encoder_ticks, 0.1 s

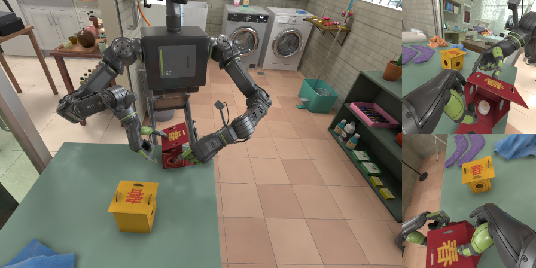R joints 38 47 -31 123 59 -80 106, 468 -132 105, 6 81 -59, 77 -41 -49, 51, tips 14 1 124, 15 92 125, 6 43 74, -10 40 66, -21 39 60. L joints 57 23 -54 81 102 -61 1, 481 -49 81, -48 -53 -70, -65 75 -12, 29, tips 16 -17 107, 16 -78 107, 6 -44 74, -10 -40 66, -21 -39 60. Torso joints 333. Base. Camera 1010 -165 619, -73 24 -64, 26 96 6
2483,2581,1700,3444,2719,1132,3250,51,14,1,124,15,92,125,6,43,74,-10,40,66,-21,39,60,2697,2308,1430,2967,3206,1353,2057,29,16,-17,107,16,-78,107,6,-44,74,-10,-40,66,-21,-39,60,333,0,0,2048

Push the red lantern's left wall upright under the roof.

2483,2580,1700,3444,2719,1132,3250,51,14,1,124,15,92,125,6,43,74,-10,40,66,-21,39,59,2694,2312,1429,2976,3203,1356,2064,28,16,-17,106,16,-77,107,6,-44,74,-10,-40,66,-21,-39,60,333,0,0,2048
